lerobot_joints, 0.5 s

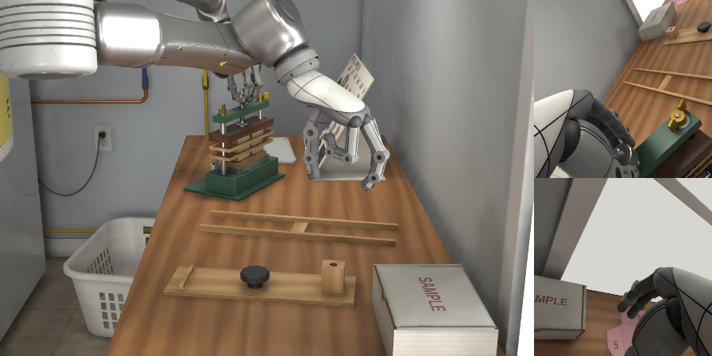R joints 90 69 -87 111 63 -81 97, 703 -297 301, 0 0 -100, 86 -51 0, 66, tips 12 10 134, 26 92 136, 7 92 135, -11 44 71. L joints 93 103 -106 99 131 -44 -45, 545 558 232, 0 1 -100, -77 64 1, 21, tips 15 -31 134, 26 -67 136, 7 -70 136, -11 -47 60. Torso joints 733. Base. Camera 584 -1364 639, 1 95 -31, 100 -1 0
{"right_j1.pos": 90.5, "right_j2.pos": 68.6, "right_j3.pos": -86.6, "right_j4.pos": 111.1, "right_j5.pos": 62.5, "right_j6.pos": -80.6, "right_j7.pos": 96.8, "right_grip.pos": 64, "right_thumb_x.pos": 11.9, "right_thumb_y.pos": 9.7, "right_thumb_z.pos": 134.0, "right_index_x.pos": 25.6, "right_index_y.pos": 91.8, "right_index_z.pos": 135.7, "right_middle_x.pos": 6.9, "right_middle_y.pos": 92.2, "right_middle_z.pos": 135.1, "right_ring_x.pos": -10.8, "right_ring_y.pos": 43.6, "right_ring_z.pos": 71.4, "left_j1.pos": 93.4, "left_j2.pos": 103.5, "left_j3.pos": -106.4, "left_j4.pos": 99.3, "left_j5.pos": 131.3, "left_j6.pos": -43.9, "left_j7.pos": -44.8, "left_grip.pos": 20, "left_thumb_x.pos": 15.4, "left_thumb_y.pos": -31.3, "left_thumb_z.pos": 133.9, "left_index_x.pos": 26.4, "left_index_y.pos": -66.9, "left_index_z.pos": 135.5, "left_middle_x.pos": 7.0, "left_middle_y.pos": -69.9, "left_middle_z.pos": 135.6, "left_ring_x.pos": -10.7, "left_ring_y.pos": -46.9, "left_ring_z.pos": 60.1, "t1.pos": 732.8, "forward.pos": 0.0, "left.pos": 0.0, "turn_left.pos": 0.0}

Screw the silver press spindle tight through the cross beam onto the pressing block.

{"right_j1.pos": 90.5, "right_j2.pos": 68.6, "right_j3.pos": -86.6, "right_j4.pos": 111.1, "right_j5.pos": 62.6, "right_j6.pos": -80.7, "right_j7.pos": 96.8, "right_grip.pos": 64, "right_thumb_x.pos": 11.8, "right_thumb_y.pos": 10.0, "right_thumb_z.pos": 133.9, "right_index_x.pos": 25.6, "right_index_y.pos": 91.8, "right_index_z.pos": 135.7, "right_middle_x.pos": 6.9, "right_middle_y.pos": 92.3, "right_middle_z.pos": 135.1, "right_ring_x.pos": -10.8, "right_ring_y.pos": 43.9, "right_ring_z.pos": 71.0, "left_j1.pos": 86.6, "left_j2.pos": 85.9, "left_j3.pos": -98.3, "left_j4.pos": 69.9, "left_j5.pos": 146.4, "left_j6.pos": -87.9, "left_j7.pos": -105.8, "left_grip.pos": 6, "left_thumb_x.pos": 17.2, "left_thumb_y.pos": -54.8, "left_thumb_z.pos": 125.8, "left_index_x.pos": 23.6, "left_index_y.pos": -53.7, "left_index_z.pos": 130.9, "left_middle_x.pos": 6.0, "left_middle_y.pos": -56.4, "left_middle_z.pos": 129.7, "left_ring_x.pos": -10.7, "left_ring_y.pos": -46.3, "left_ring_z.pos": 60.2, "t1.pos": 732.7, "forward.pos": 0.0, "left.pos": 0.1, "turn_left.pos": 0.0}
